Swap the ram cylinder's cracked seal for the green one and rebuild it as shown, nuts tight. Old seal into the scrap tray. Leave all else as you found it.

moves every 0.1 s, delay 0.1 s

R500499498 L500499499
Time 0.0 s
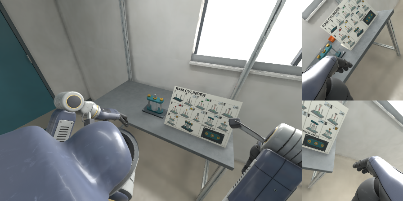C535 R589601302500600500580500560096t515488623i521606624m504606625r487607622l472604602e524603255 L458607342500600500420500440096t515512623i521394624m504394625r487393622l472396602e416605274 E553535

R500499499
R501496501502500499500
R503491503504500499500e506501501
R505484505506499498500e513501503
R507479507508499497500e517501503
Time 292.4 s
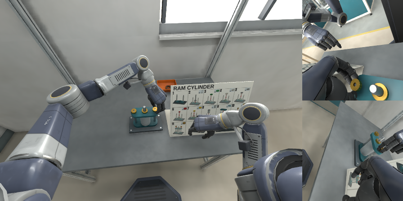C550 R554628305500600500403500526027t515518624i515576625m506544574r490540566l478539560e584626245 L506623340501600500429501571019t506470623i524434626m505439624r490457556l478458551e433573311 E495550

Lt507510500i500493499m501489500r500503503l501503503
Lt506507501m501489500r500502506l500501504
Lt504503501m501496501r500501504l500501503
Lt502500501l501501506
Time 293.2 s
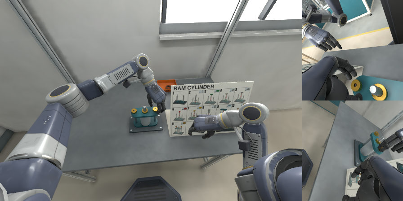C550 R554628306500600500403500526027t515518624i515576625m506544574r490540566l478539560e585626245 L506618340500600500429500570039t514480624i524426625m506426625r490460563l479461559e432571311 E495550

L471472493500488500500r500500502e464490492
L453483491500481500500r500500502e443496480
L442491488500476500500
L439493487500474500500
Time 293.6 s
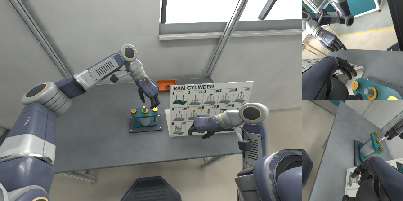C550 R554629306500600500403500526027t515518624i515576625m506544574r490540566l478539560e584626245 L494609338500600501418500557039t514480624i524426625m506426625r490460565l479461559e417569307 E495550

L440493486499473500500t501508500i500492500m500491500e443506455
L440494486499473500500t501516500i500485500m500484500e448504449
L440495485500472500500t500514500e454503444
L441495484500470500500e460502439
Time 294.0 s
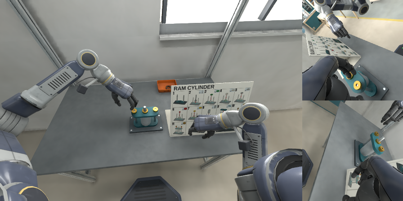C550 R555629306500600500403500526027t515518624i515576625m506544574r490540566l478539560e585626245 L464606332500600500401500514061t515491625i524415625m506415625r490460566l479461559e386572280 E495550

L443496483500470500500e469503438
L447497484500472500500e477503440
L457498487499476500500e486502452
L470499490499483500500e493502467
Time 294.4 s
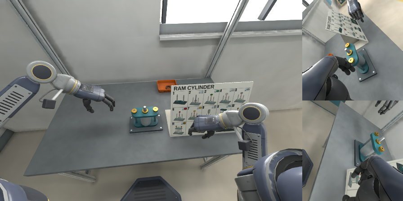C550 R555628306500600500403500526027t515518624i515576625m506544574r490540566l478539560e585626245 L443605326500600501403500474070t515496625i524411625m506411625r490460566l479461559e377573260 E495550

L483499494500490500500e497501481
L493500498
L499500499500499501500
hold
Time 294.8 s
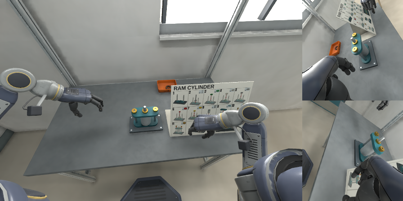C550 R555628306500600500403500526027t515518624i515576625m506544574r490540566l478539560e585626245 L433605324501600500409501457070t515496625i524411625m506411625r490460566l479461559e374574250 E495550

L501499499
hold
hold
hold
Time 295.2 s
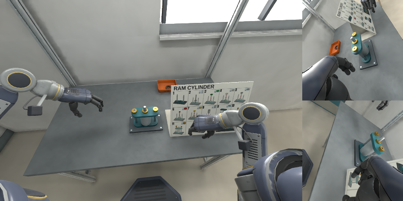C550 R555628306500600500403500526027t515518624i515576625m506544574r490540566l478539560e585626245 L434605324500600500410500457070t515496625i524411625m506411625r490460566l479461559e374574250 E495550

hold
hold
hold
hold
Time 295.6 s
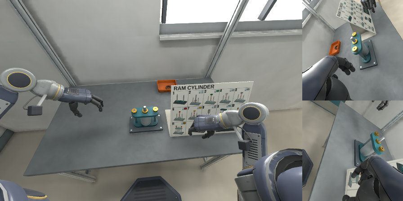C550 R555628306500600500403500526027t515518624i515576625m506544574r490540566l478539560e585626245 L434605324500600500410500457070t515496625i524411625m506411625r490460566l479461559e374574250 E495550

hold
hold
hold
hold
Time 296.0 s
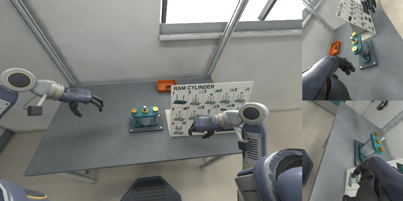C550 R555628306500600500403500526027t515518624i515576625m506544574r490540566l478539560e585626245 L434605324500600500410500457070t515496625i524411625m506411625r490460566l479461559e374574250 E495550

done
